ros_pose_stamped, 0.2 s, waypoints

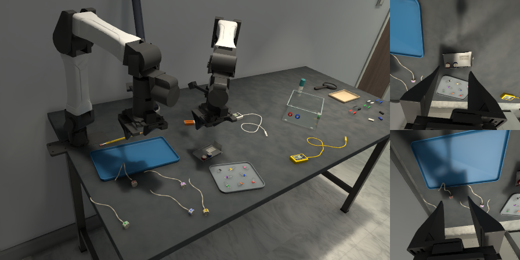R 284 -190 140, 4 -3 -100, 2 100 -3, 55. L 297 67 113, 1 2 -100, 12 99 2, 65. Camera 941 -508 634, -65 54 -54, 57 81 12
right_pose: {position: {x: 0.2838, y: -0.1901, z: 0.1404}, orientation: {x: 0.009, y: 1.000, z: -0.013, w: 0.021}}
right_gripper: {position: 0.0550}
left_pose: {position: {x: 0.2967, y: 0.0670, z: 0.1133}, orientation: {x: 0.062, y: 0.998, z: 0.010, w: 0.006}}
left_gripper: {position: 0.0649}

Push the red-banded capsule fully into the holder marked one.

right_pose: {position: {x: 0.2911, y: -0.1970, z: 0.1301}, orientation: {x: 0.017, y: 0.999, z: -0.014, w: 0.042}}
right_gripper: {position: 0.0500}
left_pose: {position: {x: 0.3341, y: 0.0758, z: 0.1086}, orientation: {x: 0.107, y: 0.994, z: 0.002, w: 0.019}}
left_gripper: {position: 0.0578}
